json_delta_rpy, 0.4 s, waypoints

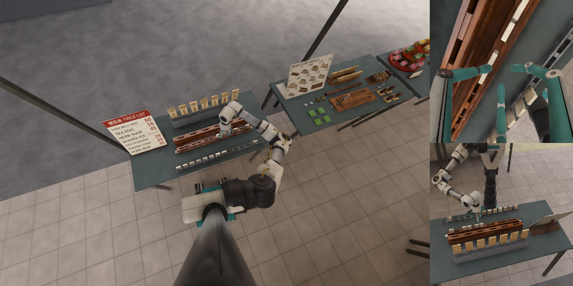R 486 -181 112, 0 0 -100, -99 -13 -1, 40, tips 0 -27 200, 23 13 200, -22 13 200. Base. Camera 33 -20 1159, 35 -7 -93, -20 -98 0

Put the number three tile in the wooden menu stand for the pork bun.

{"arm": {"position": {"x": -106.4, "y": 18.5, "z": -8.0}, "rotation": {"roll": 0.1, "pitch": 0.3, "yaw": -0.1}, "thumb": {"thumb_x": 0.0, "thumb_y": -0.1, "thumb_z": 0.0}, "index": {"index_x": 0.1, "index_y": 0.2, "index_z": -0.1}, "middle": {"middle_x": 0.0, "middle_y": 0.0, "middle_z": -0.1}}, "base": {"forward": -0.3, "left": -0.1, "turn_left": 0.0}}
